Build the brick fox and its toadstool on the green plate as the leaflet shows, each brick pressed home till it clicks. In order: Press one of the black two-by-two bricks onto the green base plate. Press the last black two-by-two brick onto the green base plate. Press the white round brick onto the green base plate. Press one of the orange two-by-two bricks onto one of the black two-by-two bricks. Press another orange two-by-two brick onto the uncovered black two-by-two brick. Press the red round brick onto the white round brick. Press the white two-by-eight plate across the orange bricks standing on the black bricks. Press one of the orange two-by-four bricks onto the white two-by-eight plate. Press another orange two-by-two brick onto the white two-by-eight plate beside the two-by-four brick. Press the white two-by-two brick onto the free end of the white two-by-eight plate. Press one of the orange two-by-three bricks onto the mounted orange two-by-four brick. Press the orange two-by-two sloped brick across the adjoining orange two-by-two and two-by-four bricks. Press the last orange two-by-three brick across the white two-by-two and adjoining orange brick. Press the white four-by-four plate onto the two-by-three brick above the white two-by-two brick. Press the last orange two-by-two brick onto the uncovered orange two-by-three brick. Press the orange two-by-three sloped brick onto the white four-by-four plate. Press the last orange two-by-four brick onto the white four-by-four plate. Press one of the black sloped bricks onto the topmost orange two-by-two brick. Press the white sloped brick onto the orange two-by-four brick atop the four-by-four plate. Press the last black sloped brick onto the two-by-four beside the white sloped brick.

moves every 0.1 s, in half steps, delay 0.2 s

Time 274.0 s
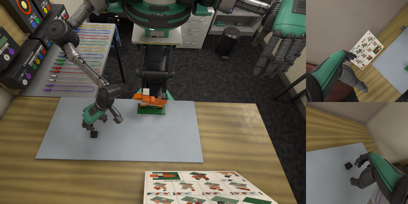C558 R439659315494599513410501455043t516518624i524576625m507576625r490540566l478539560e411594384 L571563326500600500528500596096t515512623i521394624m504394625r487393622l472396602e624570394

R480510485506538503500e540502476
R482512485504536501500
R482512485504532501500
R480518487504522501500
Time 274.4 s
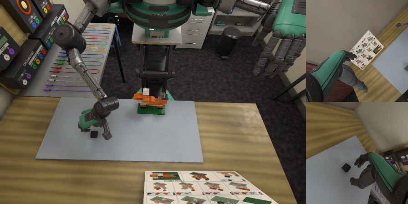C558 R435661312497598519401501483043t516518624i524576625m507576625r490540566l478539560e420595379 L571563326500600500528500596096t515512623i521394624m504394625r487393622l472396602e624570394

R480520487502514500500
R485518490
R493512495
hold
